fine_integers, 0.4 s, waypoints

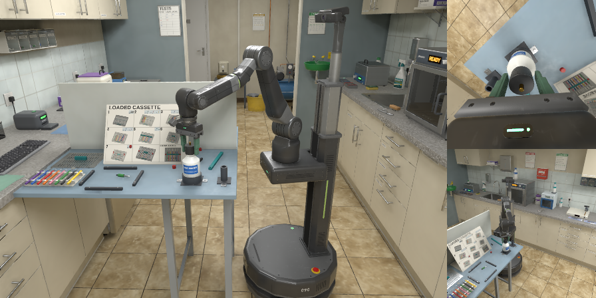R 568 276 1044, 0 0 -100, 74 -67 0, 57. Base. Camera 588 1570 1555, -11 -92 -37, -99 13 -2
56849,27606,104418,28710,12672,-35,5671,0,0,0

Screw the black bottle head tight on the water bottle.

56877,27637,104536,27155,15705,-60,5660,14,-26,5
